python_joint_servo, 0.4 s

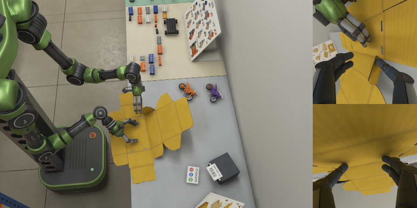R joints -31 -12 109 -56 -84 -37, 510 -125 821, 77 4 -64, 2 100 9, 79, tips 0 -48 145, 12 47 147, -12 48 147. L joints -15 15 97 6 -105 -79, 545 -17 884, 1 -74 -67, 15 66 -73, 53, tips 0 36 146, 12 -34 146, -12 -34 146. Torso joints 598. Base. Camera 611 -850 2419, 2 49 -87, 100 -8 -3
right.servo_j([-0.547, -0.210, 1.905, -0.971, -1.465, -0.638])
right.gripper.move(0.079)
right.move_thumb(0.000, -0.048, 0.145)
right.move_index(0.012, 0.047, 0.147)
right.move_middle(-0.012, 0.048, 0.147)
left.servo_j([-0.260, 0.269, 1.701, 0.113, -1.829, -1.373])
left.gripper.move(0.053)
left.move_thumb(0.000, 0.036, 0.146)
left.move_index(0.012, -0.034, 0.146)
left.move_middle(-0.012, -0.034, 0.146)
torso.move(0.598)
base.move(0.000, 0.000, 0.000)

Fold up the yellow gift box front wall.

right.servo_j([-0.505, -0.175, 1.957, -0.916, -1.513, -0.837])
right.gripper.move(0.077)
right.move_thumb(0.000, -0.049, 0.146)
right.move_index(0.012, 0.043, 0.147)
right.move_middle(-0.012, 0.048, 0.146)
left.servo_j([-0.246, 0.109, 1.873, 0.201, -1.823, -1.227])
left.move_index(0.012, -0.035, 0.146)
left.move_middle(-0.012, -0.035, 0.146)
